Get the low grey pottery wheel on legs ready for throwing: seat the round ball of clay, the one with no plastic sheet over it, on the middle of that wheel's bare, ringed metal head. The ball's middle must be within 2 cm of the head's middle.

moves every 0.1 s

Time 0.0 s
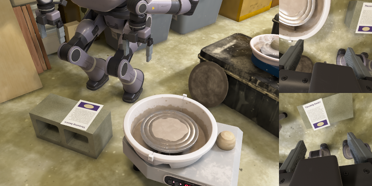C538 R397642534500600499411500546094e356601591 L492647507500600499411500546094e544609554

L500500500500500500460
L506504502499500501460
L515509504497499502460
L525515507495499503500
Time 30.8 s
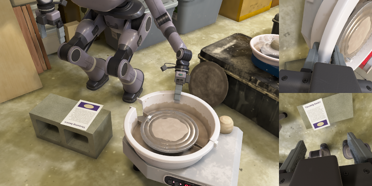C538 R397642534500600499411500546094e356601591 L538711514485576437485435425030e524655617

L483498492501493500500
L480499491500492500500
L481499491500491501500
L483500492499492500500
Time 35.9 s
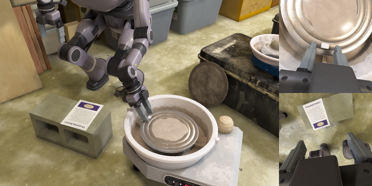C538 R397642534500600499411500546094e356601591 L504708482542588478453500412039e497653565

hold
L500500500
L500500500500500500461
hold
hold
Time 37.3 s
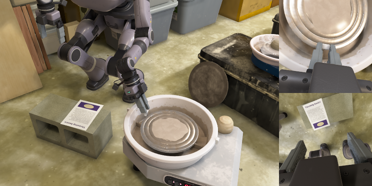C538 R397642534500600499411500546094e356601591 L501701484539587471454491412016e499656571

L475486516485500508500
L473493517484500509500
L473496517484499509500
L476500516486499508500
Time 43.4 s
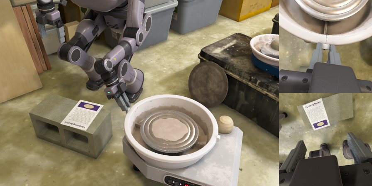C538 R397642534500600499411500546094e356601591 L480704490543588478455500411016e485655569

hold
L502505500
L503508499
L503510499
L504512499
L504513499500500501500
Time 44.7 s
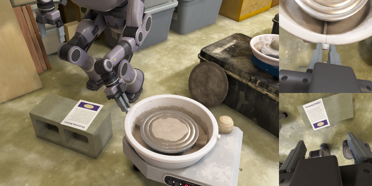C538 R397642534500600499411500546094e356601591 L480704489543588478456499410016e484655568

L509523499
hold
hold
L508519500
L506516501
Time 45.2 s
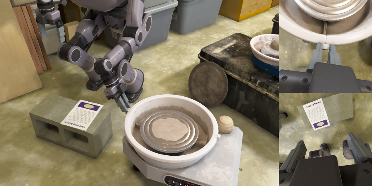C538 R397642534500600499411500546094e356601591 L480704489543588478456499410016e484655568

L505511501
L503507501
L502503501
L501500501
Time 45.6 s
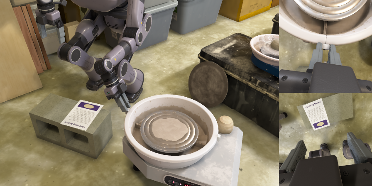C538 R397642534500600499411500546094e356601591 L480704489542588478455499411016e484655568

L501498501501500500500
L501497501
hold
hold
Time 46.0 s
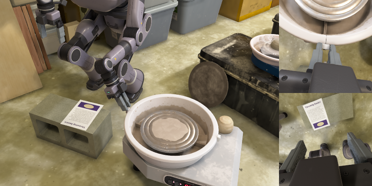C538 R397642534500600499411500546094e356601591 L480703490542588479455500411016e484655568

R500501500
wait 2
L499501500
L498502502500501500500
L501502507500505500500
L506501514500509500500
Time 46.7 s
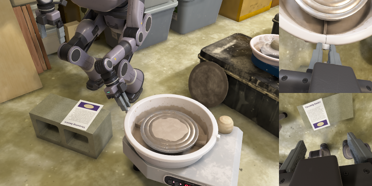C538 R397642534500600499411500546094e356601591 L480704491542588478453500412016e485656570

L512500519500513500500
L515500523500516500500
L518500525500518500500
L520500525501518500500
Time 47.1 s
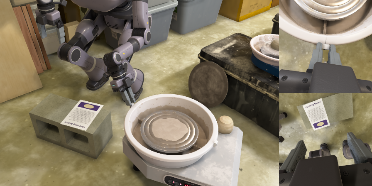C538 R397642534500600499411500546094e356601591 L486703500536588469435499424016e496661583

L522500523501518500500e540501529
L524501522500518499500e542497529
L525501520500518499500e542493528
L526501519500518500500
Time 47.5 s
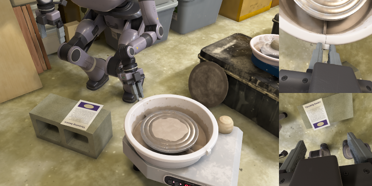C538 R397642534500600499411500546094e356601591 L495703509527588461417500444016e513660596

L527501517500518500500
L528501516500518500500
L530501513501518500500
L531501512501518499500
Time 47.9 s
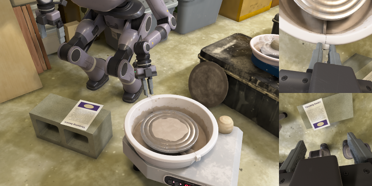C538 R397642534500600499411500546094e356601591 L506703516515588455405499468016e530653606

L531500509500518499500
L531500508500518500500
L532500505500518500500
L532501503500518500500
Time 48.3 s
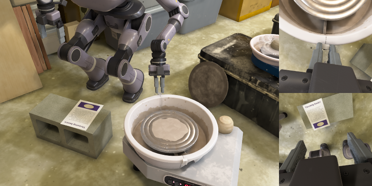C538 R397642534500600499411500546094e356601591 L519703519503588453400500494016e545640611

L533501501500518500500
L532500499500518499500
L532500497501518499500
L532500495501518500500e519466482
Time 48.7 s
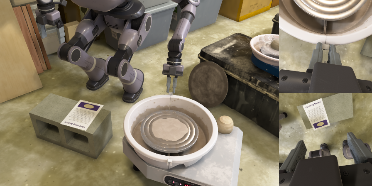C538 R397642534500600499411500546094e356601591 L532703519491588454402500520016e557624608

L531500493500518500500e510480486
L530500491499518500500e503495491
L524500491500515499500e499502492
L518500493500512500500e499503492
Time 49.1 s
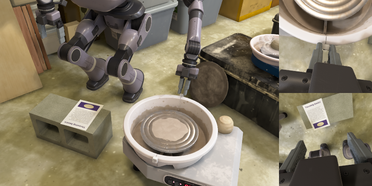C538 R397642534500600499411500546094e356601591 L544703516480588457410500543016e560620603

L509500496
hold
hold
hold
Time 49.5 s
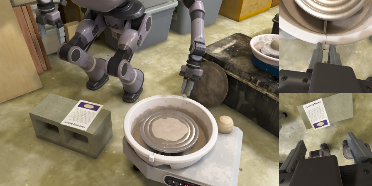C538 R397642534500600499411500546094e356601591 L547703515477588459412500548016e560620602

L499500500500501500531
hold
hold
hold
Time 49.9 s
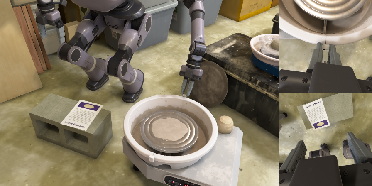C538 R397642534500600499411500546094e356601591 L547703515477588459412500548028e560620601

hold
hold
L501499501
L502493503e499501509
L505485506499499500540e499502516
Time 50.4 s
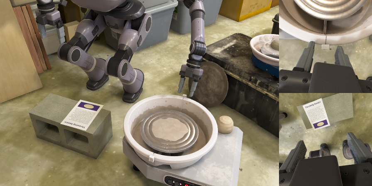C538 R397642534500600499411500546094e356601591 L547702516477588459413500548047e560620603

L510481506499497500540e497505520
L515482502498494500540e495508519
L521488494496490500531e491517513
L526494487495486501500e490519506
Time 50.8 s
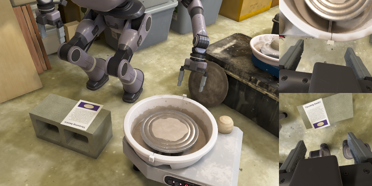C538 R397642534500600499411500546094e356601591 L553695516481587454409502541093e557624610

L529499483494484501500
L530500481493483501500
L531501482493483500500
L531500482493483501500
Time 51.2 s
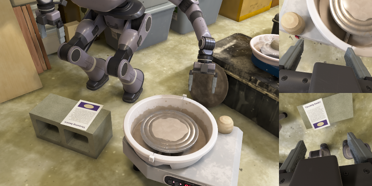C538 R397642534500600499411500546094e356601591 L566695509492582443402502518093e554629608

L531500481493483501500
L531500481494483500500
L531500482494483500500
L530499483494483500500
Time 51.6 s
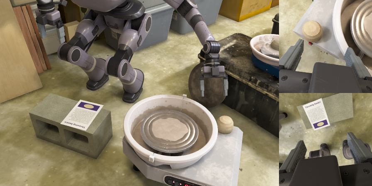C538 R397642534500600499411500546094e356601591 L579695502506576435400502493093e552633603

L526500485494485500500
L519500489496489500500
L510500495498494500500
L504499498499498500500
